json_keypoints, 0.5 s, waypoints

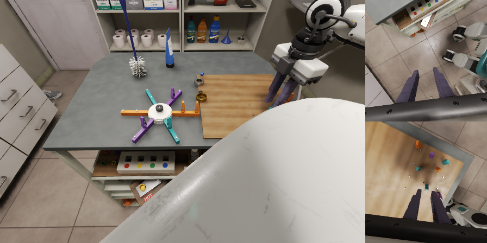R 214 -530 86, 0 0 -100, -90 43 0, 27. L 359 180 178, 0 0 -100, -88 -48 0, 40. Base. Head -42 50. Camera 127 -52 455, 47 -43 -77, -67 -74 0
{"right": {"points": [214.3, -530.5, 206.5, 235.2, -540.0, 86.4, 193.1, -520.0, 86.5]}, "left": {"points": [359.5, 180.4, 297.6, 332.8, 165.5, 177.7, 385.5, 194.5, 177.4]}, "base": [0.0, 0.0, 0.000], "head": [-0.737, 0.878]}

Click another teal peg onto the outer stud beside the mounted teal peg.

{"right": {"points": [211.6, -535.5, 167.7, 232.5, -545.1, 47.7, 190.5, -524.8, 47.8]}, "left": {"points": [359.6, 180.3, 297.3, 333.0, 165.5, 177.4, 385.7, 194.5, 177.2]}, "base": [-0.2, 0.0, 0.000], "head": [-0.735, 0.878]}
